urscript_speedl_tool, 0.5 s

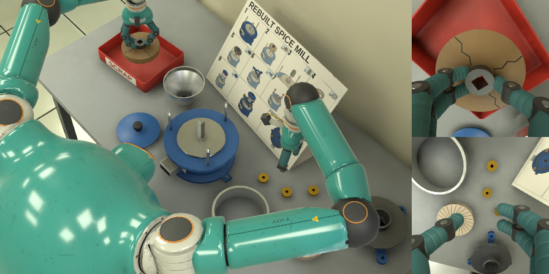R 215 1179 758, 0 100 0, 43 0 90, 41, tips 0 -29 145, 12 28 146, -12 28 146. L -190 1276 1245, -1 100 0, 100 1 7, 26, tips 0 23 144, 12 -21 146, -12 -20 146. Base. Camera 1382, 1 82 57, 100 -1 0

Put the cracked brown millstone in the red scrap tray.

speedl(in_tool([0.000, 0.000, 0.000, 0.00, 0.00, 0.00]), a=5) # right
rq_move(172) # right
set_thumb([0.000, 0.000, 0.000]) # right
set_index([0.000, 0.000, 0.000]) # right
set_middle([0.000, 0.000, 0.000]) # right
speedl(in_tool([0.002, 0.000, 0.098, 0.00, 0.00, 0.00]), a=5) # left
rq_move(231) # left
set_thumb([0.000, 0.000, 0.000]) # left
set_index([0.000, 0.000, 0.000]) # left
set_middle([0.000, 0.000, 0.000]) # left
set_base([0.000, 0.000, 0.000])
